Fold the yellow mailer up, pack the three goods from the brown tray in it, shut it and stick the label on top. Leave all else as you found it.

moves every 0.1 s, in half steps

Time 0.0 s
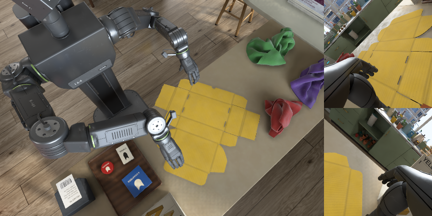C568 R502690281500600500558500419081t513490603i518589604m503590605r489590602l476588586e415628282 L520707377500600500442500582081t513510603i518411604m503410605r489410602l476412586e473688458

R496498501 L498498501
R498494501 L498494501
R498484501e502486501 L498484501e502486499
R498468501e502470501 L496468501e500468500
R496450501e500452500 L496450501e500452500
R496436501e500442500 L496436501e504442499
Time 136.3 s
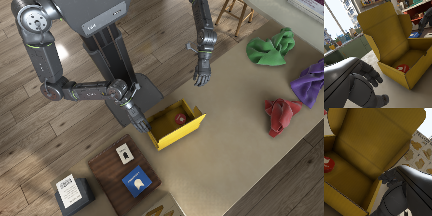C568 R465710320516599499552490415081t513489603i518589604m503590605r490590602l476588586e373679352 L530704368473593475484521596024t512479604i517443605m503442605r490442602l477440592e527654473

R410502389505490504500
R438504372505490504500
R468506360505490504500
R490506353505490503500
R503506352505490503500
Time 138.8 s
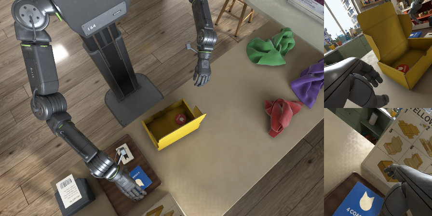C568 R459714257510599509564500423081t513469590i518610590m503610591r490610588l475603572e385658321 L530704368473593475484521596024t512479604i517443605m503442605r490442602l477440592e527654473

R499502502t500502502i500497503m500497503r500497502l501497503
R498524504t500504504i500495504m500495504r500496504
R498550504t500504504i500494504m500495504r500496504
R498576504t500504503i500495503m500496503r500496504
R498588504
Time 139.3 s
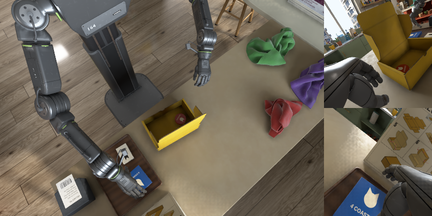C568 R459722257510599509564501424081t513474594i518603595m503604596r490605593l476598578e388660322 L530704368473593475484521596024t512479604i517443605m503442605r490442602l477440592e527654473

R498580504
R498564504
R496538503t500505503i500497502m500497501
Rt500501500i500502499m500499500
R497504501t500504502i500498501m500498501
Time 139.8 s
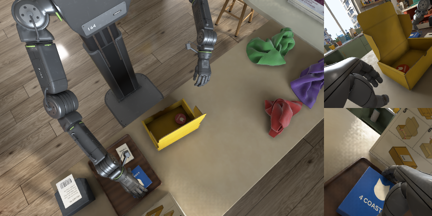C568 R459732257510599509564501424081t513477596i518601596m503602597r490604594l476598578e395661324 L530704368473593475484521596024t512479604i517443605m503442605r490442602l477440592e527654473

Rt500498499i500500501m500499501r500496502l500498502
Rt500503503i500493505m500494505r500491506l500495504
Rt500508505i500490507m500490507r500489507
Rt500510506i500494504m500493505r499495503l500496503
Ri500500499m500495503r499496502l500496503
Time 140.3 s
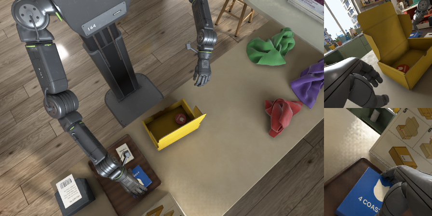C568 R459732257510599509564500424081t512482600i518596601m503594603r490595600l477592583e395661324 L530704368473593475484521596024t512479604i517443605m503442605r490442602l477440592e527654473

Rt500502500i500494502m500499500r500498501l500494504
Rt501507501i500490504m500497500r500497501
Rt501514503i500487505m500494500r501495501l500498502
Rt500516505
Rt499516504i499485505m500492502l500497502
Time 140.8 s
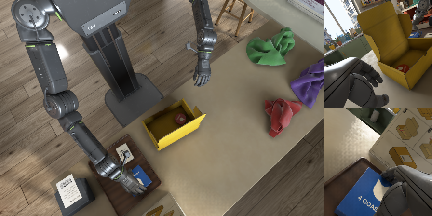C568 R459732257510599509564500424081t514484600i518593602m503592603r490592600l477588586e395661324 L530704368473593475484521596024t512479604i517443605m503442605r490442602l477440592e527654473

Rt498517504r500498501
hold
Rr500497501
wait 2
R499470502
R498440504
R497408510e437486487
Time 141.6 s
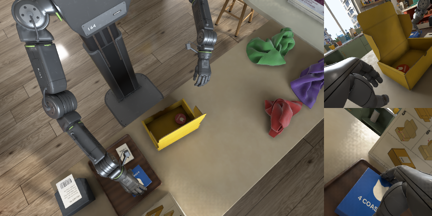C568 R459729257510599509564500424081t514486601i517594602m503592604r489593601l477587586e392661324 L530704368473593475484521596024t512479604i517443605m503442605r490442602l477440592e527654473

R494396526t497515503i500484505r501496501
R492410556498502499500
R491434587497506496500
R490460615497508496500
R488476634497508496500
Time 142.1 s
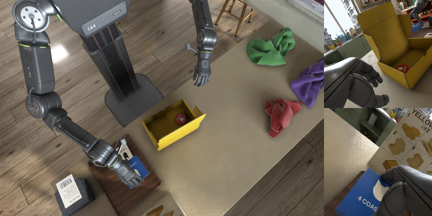C568 R458713268511599507562498422081t513485601i518594602m503592604r490593601l477587586e376662325 L530704368473593475484521596024t512479604i517443605m503442605r490442602l477440592e527654473

R487486645497508496500
R486490651495510496500t496515503l499500500
R487490649496510494500
R492490649496510494500
R509492647497510496500
